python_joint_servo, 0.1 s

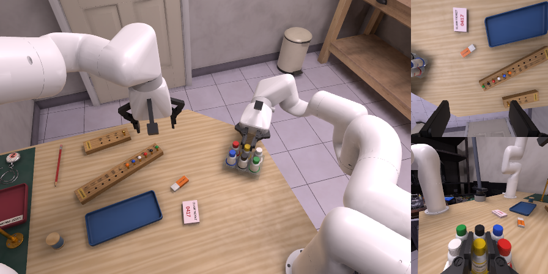R joints 133 -95 -105 69 -17 124 -113, 455 -271 943, -86 50 -9, 50 86 0, 19. L joints 22 9 17 109 -3 62 -140, 463 16 1072, 0 0 -100, 0 100 0, 89. Camera -65 -29 1625, 63 -12 -76, -18 -98 0
right.servo_j([2.325, -1.658, -1.841, 1.198, -0.292, 2.162, -1.977])
right.gripper.move(0.019)
left.servo_j([0.383, 0.154, 0.296, 1.907, -0.051, 1.088, -2.443])
left.gripper.move(0.089)

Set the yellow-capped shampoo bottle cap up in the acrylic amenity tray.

right.servo_j([2.326, -1.659, -1.842, 1.196, -0.293, 2.162, -1.979])
right.gripper.move(0.029)
